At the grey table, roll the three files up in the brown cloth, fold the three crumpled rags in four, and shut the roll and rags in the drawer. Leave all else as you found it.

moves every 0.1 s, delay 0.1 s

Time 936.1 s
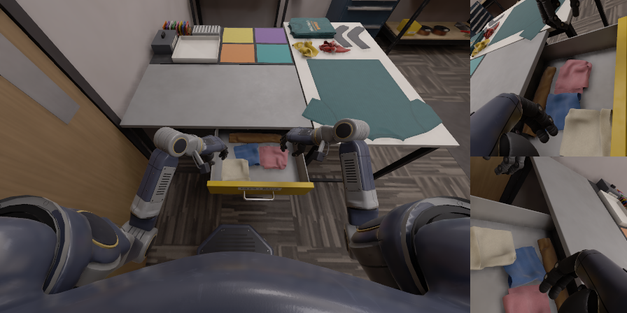C560 R553641337499600500424499565027t515526624i523568626m506568625r490540566l478539559e583624254 L480641328500600500422500437027t515474624i523432626m506432626r490460566l478461560e427630256 E500560

Re477508506
Re479507506
Re480505506
Re482504506
Re483503506
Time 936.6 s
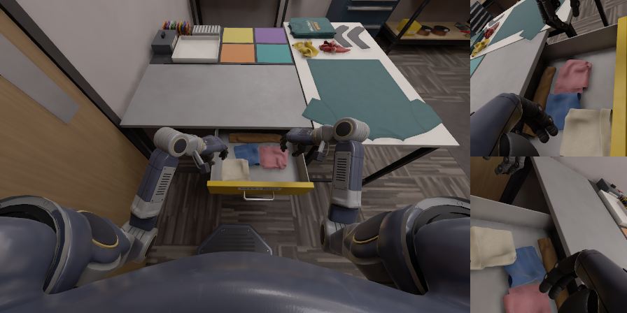C560 R553641337499600500424499565027t515526624i523568626m506568625r490540566l478539559e570629257 L480641328500600500423500437027t515474624i523432626m506432626r490460566l478461560e427630256 E500560

Re484502505
Re485502505
Re486502506
R500500499e486501505
Re487500505
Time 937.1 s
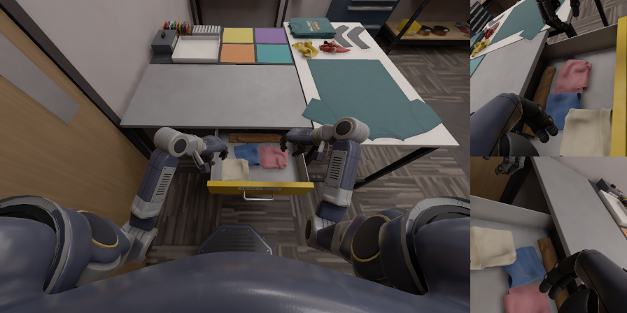C560 R553641337500600500424499565027t515526624i523568626m506568625r490540566l478539559e561630260 L480641328500600500423500437027t515474624i523432626m506432626r490460566l478461560e427630256 E500560

Re487500505
Re487500506
Re487500506
Re487499506
Re487498506
